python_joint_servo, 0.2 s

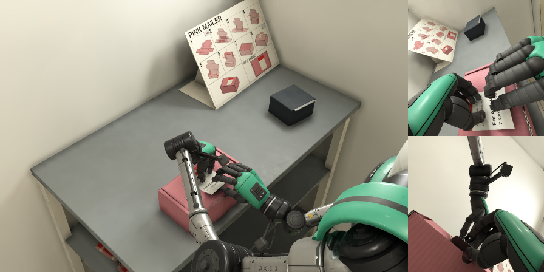R joints 6 17 -58 91 -97 -57 104, 460 -1 112, 91 -3 -42, 42 12 90, 21, tips 16 28 124, 23 64 126, 3 64 125, -12 63 121, -27 65 109. L joints 46 16 -48 71 65 -66 -40, 519 -8 100, -1 -1 -100, -29 96 -1, 21, tips 15 -29 125, 21 -65 125, 4 -65 125, -12 -65 122, -27 -68 110. Torso joints 404. Base. Camera -6 618 983, 48 -57 -67, -76 -65 0
right.servo_j([0.109, 0.299, -1.010, 1.593, -1.696, -0.995, 1.808])
right.gripper.move(0.021)
right.move_thumb(0.016, 0.028, 0.124)
right.move_index(0.023, 0.064, 0.126)
right.move_middle(0.003, 0.064, 0.125)
right.move_ring(-0.012, 0.063, 0.121)
right.move_little(-0.027, 0.065, 0.109)
left.servo_j([0.806, 0.273, -0.844, 1.243, 1.141, -1.160, -0.703])
left.gripper.move(0.021)
left.move_thumb(0.015, -0.029, 0.125)
left.move_index(0.021, -0.065, 0.125)
left.move_middle(0.004, -0.065, 0.125)
left.move_ring(-0.012, -0.065, 0.122)
left.move_little(-0.027, -0.068, 0.110)
torso.move(0.404)
base.move(0.000, 0.000, 0.000)

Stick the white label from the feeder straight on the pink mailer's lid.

right.servo_j([0.110, 0.300, -1.009, 1.591, -1.693, -0.993, 1.808])
right.gripper.move(0.027)
right.move_thumb(0.014, 0.023, 0.124)
right.move_index(0.022, 0.064, 0.126)
right.move_middle(0.003, 0.065, 0.125)
right.move_ring(-0.012, 0.065, 0.121)
right.move_little(-0.027, 0.067, 0.109)
left.servo_j([0.799, 0.268, -0.845, 1.221, 1.145, -1.149, -0.721])
left.gripper.move(0.019)
left.move_thumb(0.013, -0.031, 0.125)
left.move_index(0.021, -0.064, 0.126)
left.move_middle(0.004, -0.066, 0.126)
left.move_ring(-0.012, -0.066, 0.122)
left.move_little(-0.027, -0.067, 0.110)
base.move(0.000, 0.000, -0.001)
